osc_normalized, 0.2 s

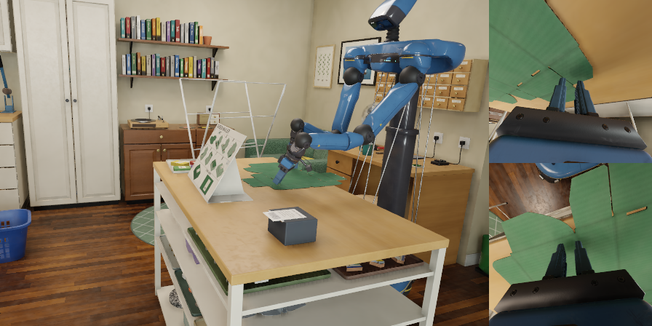R 472 -143 859, 0 -1 -100, 11 99 -1, 20. L 714 130 864, 31 -36 -88, 75 67 -1, 20. Base. Camera 1486 1577 1309, -38 -90 -22, -93 38 5

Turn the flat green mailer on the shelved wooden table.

[-0.034, 0.015, -0.075, 0.000, 0.003, -0.038, 0.57, 0.030, 0.000, -0.080, 0.004, -0.003, -0.034, 0.57, 0.000, 0.000, 0.000]
